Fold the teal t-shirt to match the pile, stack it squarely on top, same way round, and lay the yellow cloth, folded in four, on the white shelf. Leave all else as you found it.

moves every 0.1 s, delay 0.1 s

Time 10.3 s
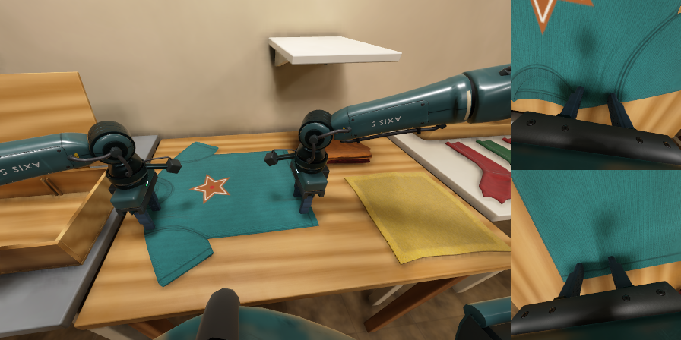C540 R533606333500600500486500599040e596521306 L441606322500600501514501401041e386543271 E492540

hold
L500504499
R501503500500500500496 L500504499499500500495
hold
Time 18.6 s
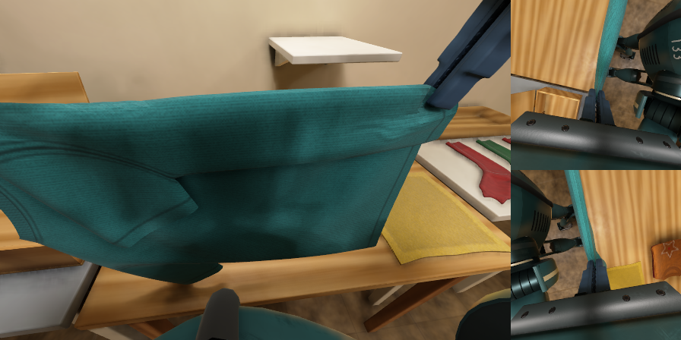C541 R544523293478597505487492599003e620505271 L452523280519598510513508401004e384511252 E492540

hold
hold
hold
hold
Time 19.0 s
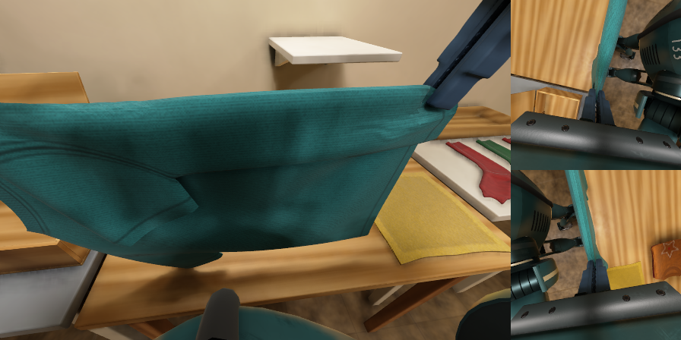C541 R544523293478597505487492599003e620505271 L452523280519598510513508401004e384511252 E492540

hold
hold
hold
hold
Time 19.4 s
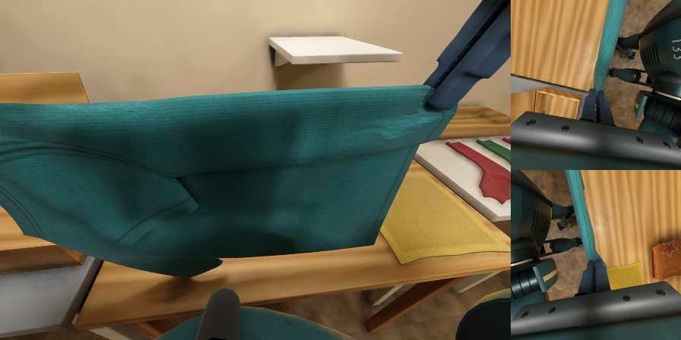C541 R544523293478597505487492599003e620505271 L452523280519598510513508401004e384511252 E492540

hold
hold
hold
hold
